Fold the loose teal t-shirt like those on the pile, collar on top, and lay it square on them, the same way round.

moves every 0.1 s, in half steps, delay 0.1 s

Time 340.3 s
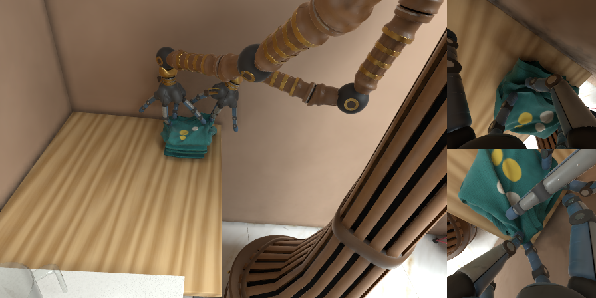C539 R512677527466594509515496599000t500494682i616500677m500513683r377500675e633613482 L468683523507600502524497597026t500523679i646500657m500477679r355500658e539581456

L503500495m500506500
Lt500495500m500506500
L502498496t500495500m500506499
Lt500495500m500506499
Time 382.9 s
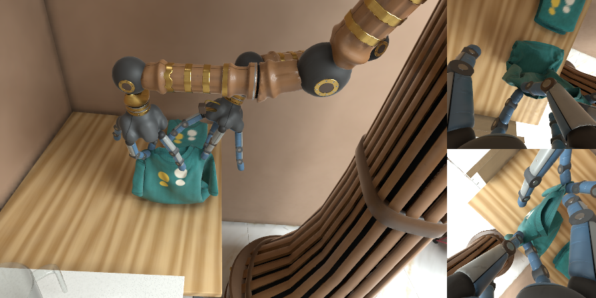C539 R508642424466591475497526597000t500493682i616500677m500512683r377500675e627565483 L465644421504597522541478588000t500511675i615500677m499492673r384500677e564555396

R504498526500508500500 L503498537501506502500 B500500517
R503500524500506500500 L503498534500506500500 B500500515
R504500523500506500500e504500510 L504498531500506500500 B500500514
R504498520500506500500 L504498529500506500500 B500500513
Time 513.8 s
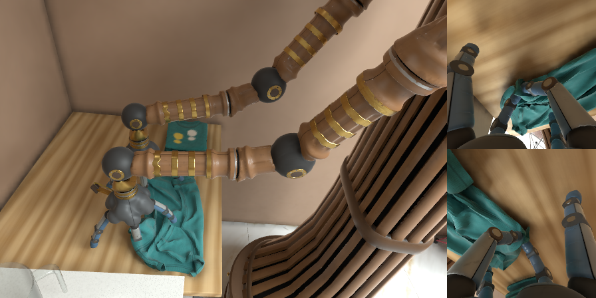C539 R456693435504600501478500598002t500489675i623500675m500510674r373500672e552598460 L460691383505600502458500591001t500512674i618500676m500491673r384500677e561607387

R492492494500502503500 L491488481498490504500
R493494495498502501500 L491492481498490504500
R496496495498504501500 L492496485498492501500
R496498495 L492496488498494501500
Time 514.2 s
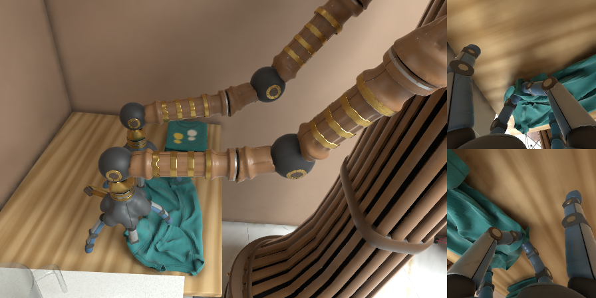C539 R454692434503600501480500598002t500489675i623500675m500510674r373500672e551597459 L458690379502600501451500587001t500512674i616500677m500491673r384500677e560606387

R496498495 L492498488498494501500
R495498497498502501500 L494498487500494500500
R497498497 L494498490500494500500
R497500497500502500500 L494498490500494500500
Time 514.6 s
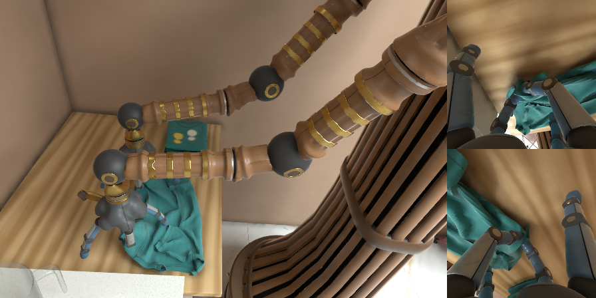C539 R453692433502600500482500598002t500489675i623500675m500510674r373500672e550596459 L456690376502600501447501585001t500512674i616500677m500491673r384500677e557605387

R497500497 L495500491498494501500
R497498500501502502500 L495500491498494501500
R499498498 L496500493
R499500498500502500500 L498498494501498502500
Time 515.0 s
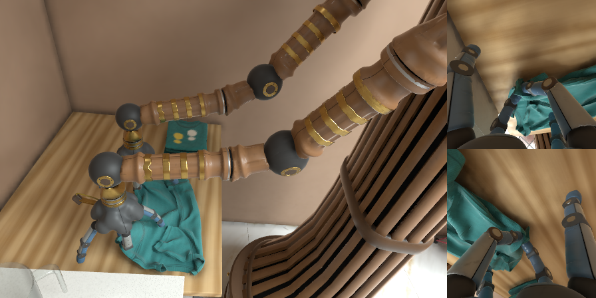C539 R452693432502600501483499599002t500489675i623500675m500510674r373500672e549595458 L454690374502600501444501583001t500512674i616500677m500491673r384500677e556605387

L499498498501498502500
hold
hold
hold
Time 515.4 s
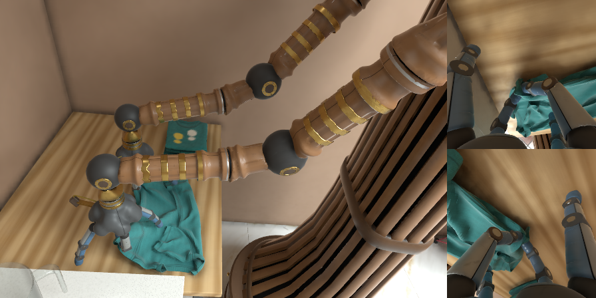C539 R451693432502600501484500599002t500489675i623500675m500510674r373500672e548595458 L453690373502600501443500582001t500512674i616500677m500491673r384500677e555605387

hold
L503498500
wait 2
R504496502 L507496502
R507496502 L510492502
R510496502498500501500 L513490502
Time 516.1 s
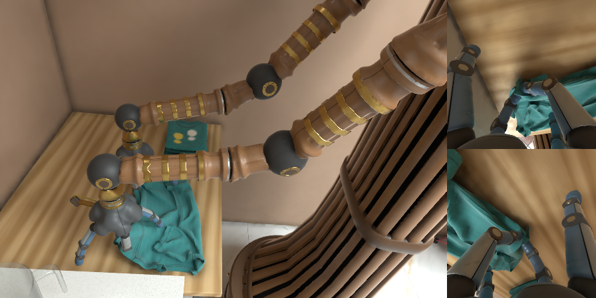C539 R452693432502600501484500599002t500489675i623500675m500510674r373500672e548595458 L454689373501600501443500582001t500512674i616500677m500491673r384500677e556605387

R510496502 L515490502
R511498504 L518490503498500501500
R511498504501500502500 L517492504
R513498502500498503500 L518492505
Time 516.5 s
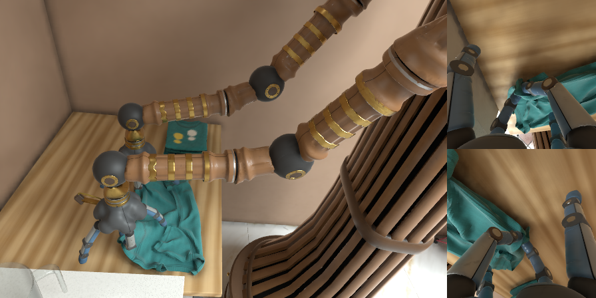C539 R453692433501600500484500599002t500489675i623500675m500510674r373500672e551597459 L457688374501600500443500582001t500512674i616500677m500491673r384500677e560607386

R510496502 L521492503
R514498504 L522492504498500501500
R514498504 L522494504
R514500504 L524496506500502500500
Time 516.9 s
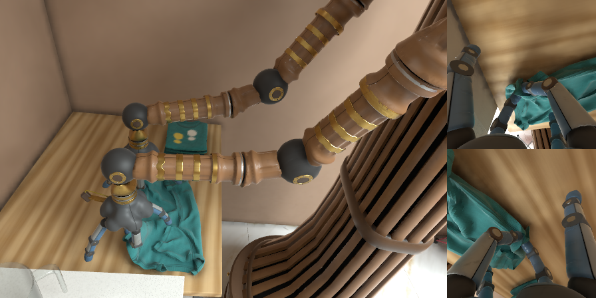C539 R456692433500600500483500598002t500489675i623500675m500510674r373500672e555600460 L461686375500600500443500582001t500512674i616500677m500491673r384500677e566609384

R514498504 L524496506
R517500504 L527498506500502500500
R517498504 L528498505500502500500
R515498505 L528498505502504499500
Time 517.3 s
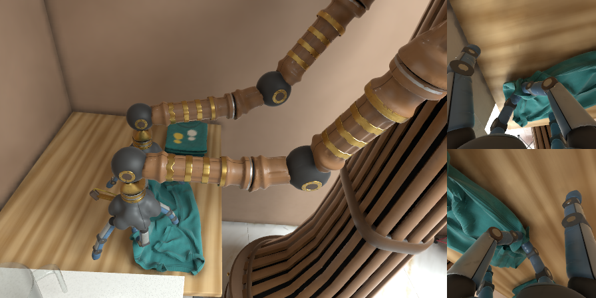C539 R459692433500600500483500599002t500489675i623500675m500510674r373500672e558602460 L467686376500600499444500583001t500512674i616500677m500491673r384500677e572612381

R517500504 L525496504
R517500504 L527500506500502497500
R517500504 L527500506
R517500504 L525504504503502497500
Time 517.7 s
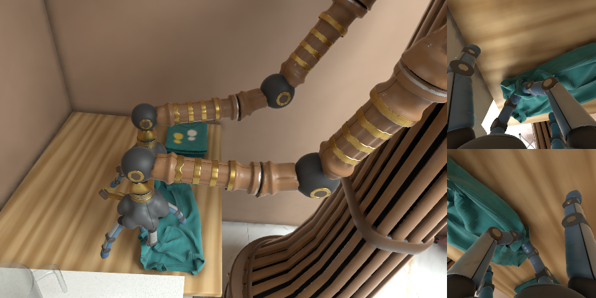C539 R462692434500600500483500599002t500489675i623500675m500510674r373500672e561604461 L472686377501600500446501584001t500512674i616500677m500491673r384500677e576613377

R520504504 L525508504503502497500
R520504504 L524510506502502496500
R517504504 L522512504502500496500
R515504502 L521512506503500497500
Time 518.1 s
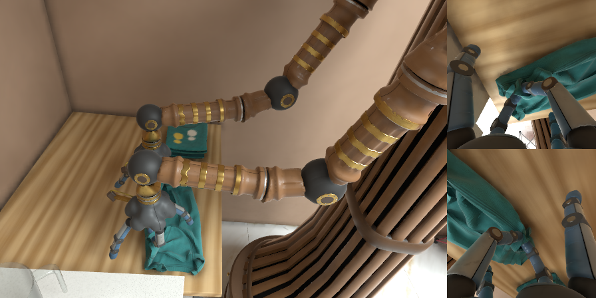C539 R465694435500600500483500599002t500489675i623500675m500510674r373500672e565606462 L477688377503600501447501585001t500512674i616500677m500491673r384500677e579615375

R514504504 L518512505503502497500
R513504502 L515510502
R510504502 L513510502503500497500
R510504502 L511508504
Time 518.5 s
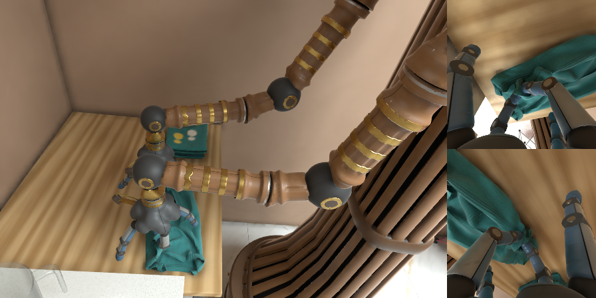C539 R468695435500600500483500599002t500489675i623500675m500510674r373500672e567607463 L480691378505600503447500585001t500512674i616500677m500491673r384500677e581615373

R510504502 L511508504500500497500
R508504503 L510508502500500497500
R507504502 L508508501
R507504502 L507506502502500499500
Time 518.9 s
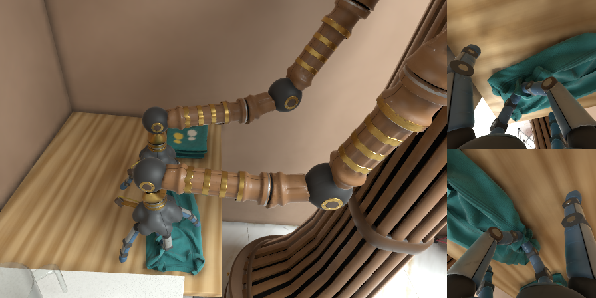C539 R469696436500600500483500599002t500489675i623500675m500510674r373500672e568607463 L482693379507600504447500585001t500512674i616500677m500491673r384500677e581615372

R507504502 L507506502
hold
hold
hold
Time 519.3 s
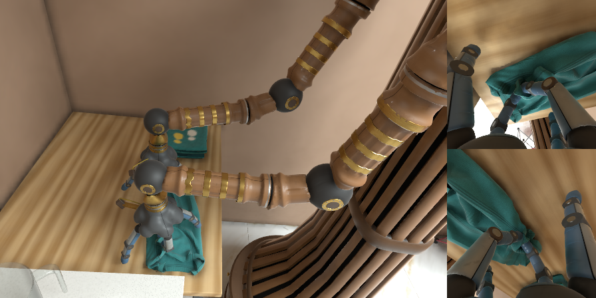C539 R469697436500600500483500599002t500489675i623500675m500510674r373500672e569607463 L482694379507600504447500585001t500512674i616500677m500491673r384500677e581615372

hold
L503500500
Ri509500494r497500498 L503502500t500496498
Rt500502499m500496498r495500496 Lt500499500i507500496m500503499r492500496
Rt500495502i516500489m500504502r486500490 L501502502t500506503i517500491m500493503r483500491
Rt500487504i521500483m500513505r487500491 Lt500513505i523500487m500485506r479500488
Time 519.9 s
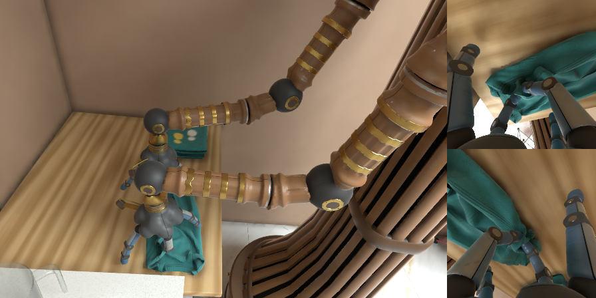C539 R469697436500600500483500599003t500488676i628500672m500511674r371500671e569607463 L482695379507600504447500585004t500513675i623500673m500490674r377500674e581615372

Rt500490504i518500486m500511505 L503502500t500510504i520500487m500487506r478500484
Rt500489502i510500491m500513503 L503500500t500511502i514500489m500487503r485500488
Rt500493500i505500496m500509501r492500493 Li508500493m500492501
Ri503500497 Lt500505500r495500496
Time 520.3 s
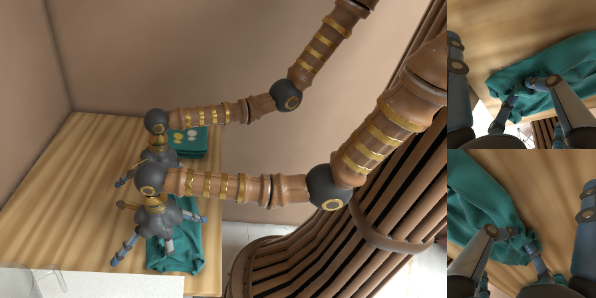C539 R469697436500600500483500599031t500474679i644500659m500525678r359500662e569607463 L482695379507600504447500585033t500527679i643500660m500474678r357500661e581615372

Li504500496r496500496
Ri501500499 Lr498500498
Rt500497500m500503500 Lt500503500m500497500
Rt500496500m500504500 Lt500504500i504500496m500496500
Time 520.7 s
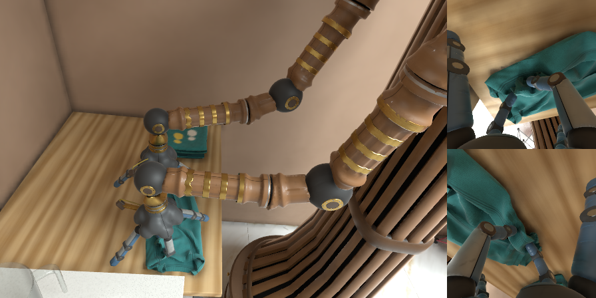C539 R469697436500600500483500599037t500472679i646500657m500528679r354500658e569607463 L482695379507600504447500585038t500529679i643500660m500471679r354500658e581615372

hold
hold
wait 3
R501492502 L503492500
R501486502 L501484502
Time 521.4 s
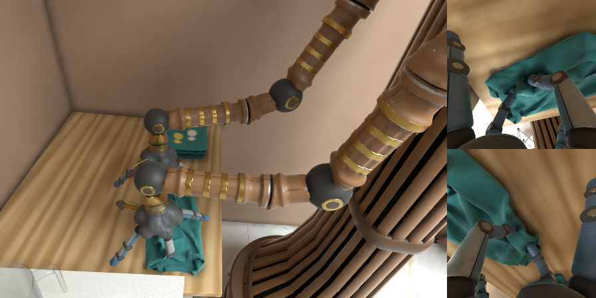C539 R469697436500600500483500599043t500468679i646500657m500531679r354500658e569608464 L482695379507600504447500585045t500533679i643500660m500468679r354500658e581615372

R501480502 L501478502
R501478502 L500476500
R501476502 L500476500
R500476503 L498474501
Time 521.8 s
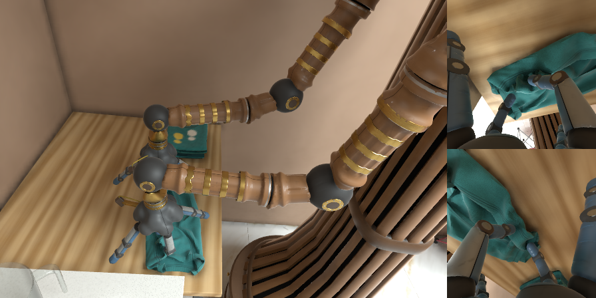C539 R469692436500600500483500599044t500468679i646500657m500532679r354500657e569608464 L482691379507600504447500585045t500533679i643500660m500468679r354500658e581615372

R498478501 L497474500500502500500
R497476503 L496476501498504501500
R495476507 L491476502498512504500
R492478509498502501500 L489478502497518505500
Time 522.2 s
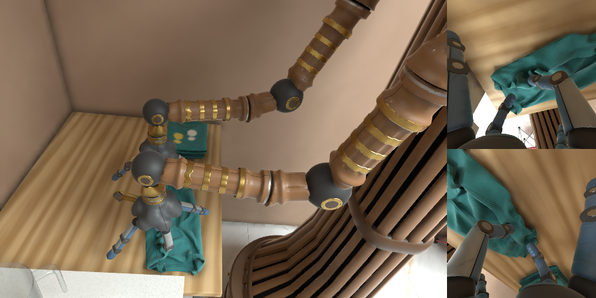C539 R469688436500600500483500598044t500468679i646500657m500532679r354500657e569608464 L481686379506600504450500586045t500533679i643500660m500468679r354500658e581615373

R489482509 L486480502495518507500
R489484509 L484482503497518508500
R489486509 L484486503498516507500
R491488508 L486490502498512504500e489494521
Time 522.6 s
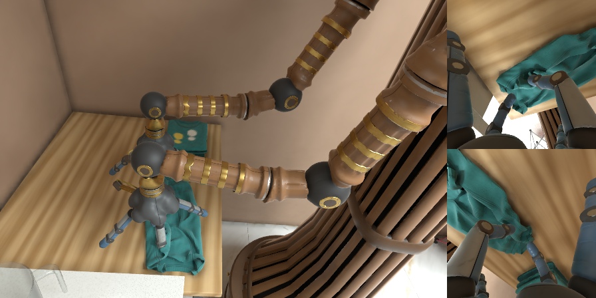C539 R466684438500600499484501599044t500468679i646500657m500532679r354500657e567607464 L477682379502600501463500593045t500533679i643500660m500468679r354500658e580615373

R495492507 L493492501
L501496502498502501500
R503498500501500502500
hold
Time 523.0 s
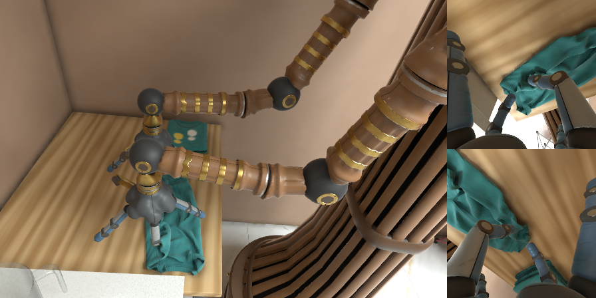C539 R465683439500600499484501599044t500468679i646500657m500532679r354500657e567607464 L475681379500600500466500594045t500533679i643500660m500468679r354500658e580614375

R503500500
hold
hold
R503500503
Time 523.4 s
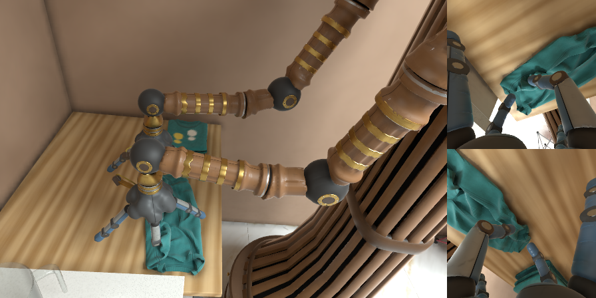C539 R465683439499600500484500599044t500468679i646500657m500532679r354500657e567607464 L475681379500600500466500594045t500533679i643500660m500468679r354500658e580614375

hold
hold
hold
R507498502500498500500t500502499i499500501m500497499r501500501 L497502503500502500500t500498499i502500498m500503499r501500501
R514498504t500505498i495500504m500493497r505500504 L493506504500504500500t500495498i500500499m500508497r505500504
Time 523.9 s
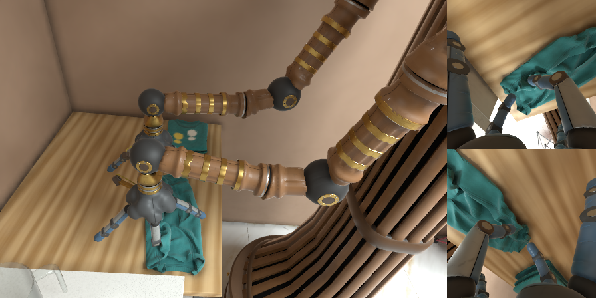C539 R465683439499600500483500599043t500469678i646500657m500531679r354500658e567607464 L475681379500600500467500594045t500532679i643500660m500468679r354500658e579614375

R519500507498498501500t500501500i500499500m500499500r501500500 L491508502500506500500t500499500i503500497m500501500r500499500
R519500507498496501500t500503499i498500502m500495498r502500502 L491508502500508500500t500497499i502500498m500505498r502500502
R519500507t500499502i503500498m500502502r497500497 L491510505500508500500t500501501i506500495m500499501r497500497
R519502507501496502500t500499500i501500499m501500500r498500499 L491510505500506500500m500501500r499500499
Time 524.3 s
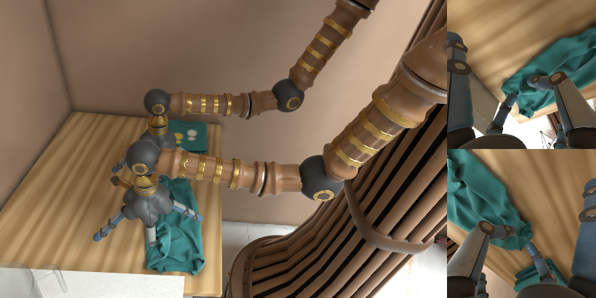C539 R469683441499600499481500598035t500472678i645500659m500527677r356500659e572609466 L472683380501600500472500596036t500529678i641500662m500473677r356500659e576613378

R521504506500496503500t500504499i499500501m500495498r503500502 L493510504501508502500t500496499i503500497m500505498r502500501
R522504507498496501500t500504500i501500499m500497501r499500499 L493510504500508503500t500497500i502500498m500502501r499500499
R522504507498496501500t500503501 L495512504498508501500t500497501
R519504507500496503500t500502501m500499502 L495512504500508500500t500498501i502500498m500500502
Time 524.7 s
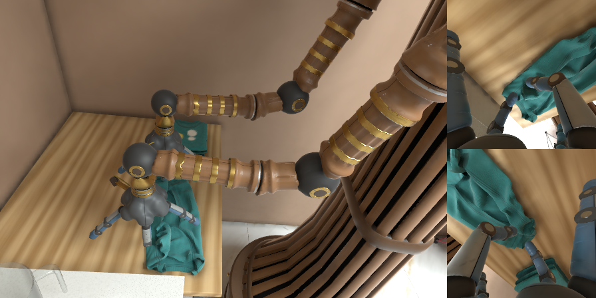C539 R473684442497600499478501597031t500475678i644500660m500525678r356500659e577611468 L470686380500600500477500597033t500527678i645500659m500474678r355500658e575613379

R521508506501496502500t500499500m500499500 L497512503500510500500t500496501m500503501
R520508504501496502500t500504498i501500499m500494497r502500502 L500514503500510500500t500497499i499500500m500504499r500500501
R520508504498494501500t500502500i502500498m500498500r499500500 L501514504t500493497i494500505m500511495r505500505
R520510504498494501500t500503501m500497501 L503516503t500499500i501500499m500501500r500501500
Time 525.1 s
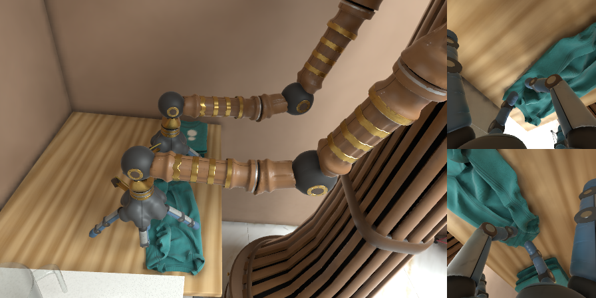C539 R477686443496600499474500597025t500477677i643500660m500521677r355500658e582613469 L470690381501600500484500599023t500522678i644500659m500479677r355500658e573612380

R517514504t500502501 L505516503r499500499
R517520504t500501500m500497499 L505514503
R514524504t500507497i500500499m500489495r502500501 L505510503
R513528502t500501500i503500497m500497499r498500498 L508504503r497500497
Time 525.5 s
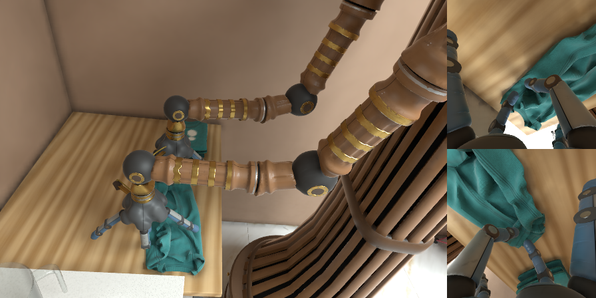C539 R480691444496600498473500596018t500480678i642500661m500518677r357500660e585614470 L470693381501600500483500599025t500522679i646500657m500478679r356500659e574612379

R513528502t500505498i501500499m500493497r500500499 L511500504
R514524501t500498502m500505503r495500496 L517500504
R514516501i503500497r497500497 L521498503r497500497
R515508502i505500496r497500497 L525498502
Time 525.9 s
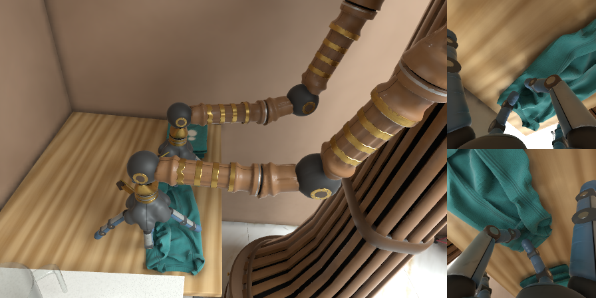C539 R483696444496600499473500596017t500481678i640500663m500517678r358500662e586614471 L473693382501600500483500599025t500522679i646500657m500478679r356500660e577614377

R517504504r495500496 L530498503
R517502504r495500496 L530500503
R517500504i504500496 L531500505
R518500505r497500497 L531498505
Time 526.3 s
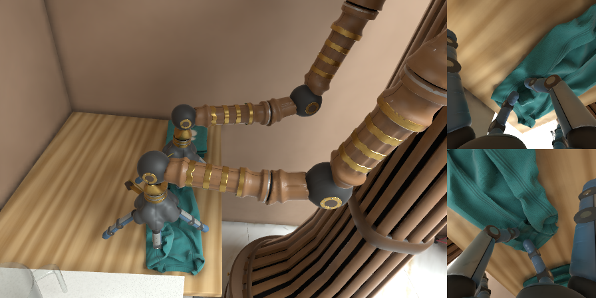C539 R486697445495600498473500596019t500480679i643500660m500519679r356500659e590615472 L479693383500600500483500599025t500522679i646500657m500478679r356500660e583615371

R519502507i503500497 L531498502
R518500505i503500497r499500499 L528498502
R518500505 L528500505
R518500505 L528500505
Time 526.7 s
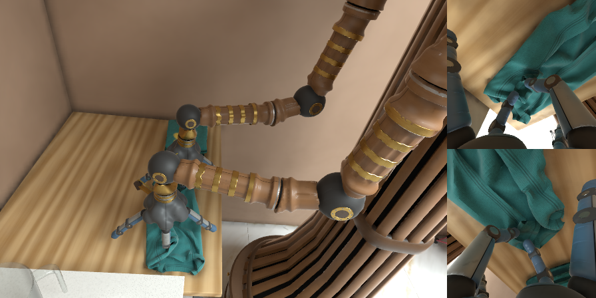C539 R490697446495600498473500596019t500480679i642500661m500519679r354500658e593616473 L485693384500600500483500599025t500522679i646500657m500478679r356500660e588617365

R518500505i503500497 L530500503
R518500505 L528500502
R520502504 L528500502
R520502504i503500497 L528500505
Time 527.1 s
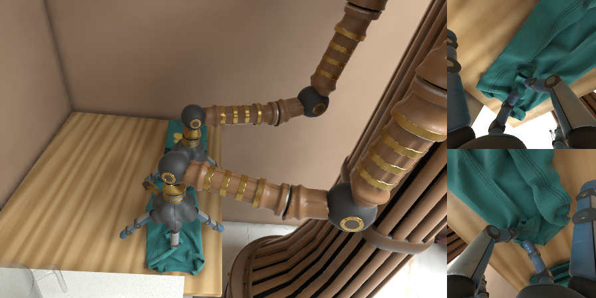C539 R493698447495600498473500596019t500480679i641500662m500519679r354500658e597616475 L491694384500600500483500599025t500522679i646500657m500478679r356500660e592617358

R518500505 L527502503
R518500505i503500497 L525502504
R518502505i503500497 L524500503
R515500505i503500497 L523498501
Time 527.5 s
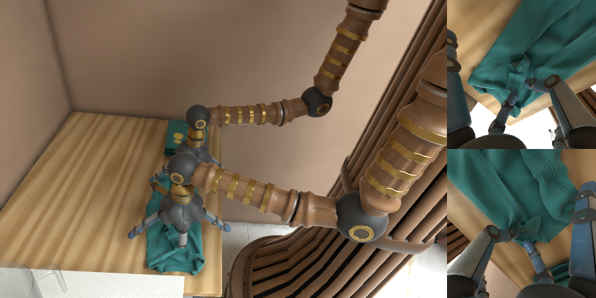C539 R497698448495600498473500596019t500480679i639500664m500519679r354500658e601617476 L496694385500600500483500599025t500522679i646500657m500478679r356500660e595617352

R514500504i503500497 L523500501
R514500504 L520500501
R513500502i505500496 L517498501
R510498502i506500495 L515496502e506498479
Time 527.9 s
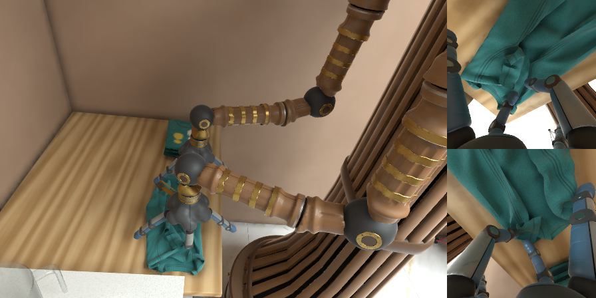C539 R499698449495600498473500596019t500480679i637500665m500519679r354500658e603617477 L500694385500600500483500599025t500522679i646500657m500478679r356500660e597617348

R508496503 L517494501e504498478
R508494503i505500496 L516492500500500500500e505498485
R507492502i505500496 L513490502e506498492
R507492502i505500496 L511492501e505500493
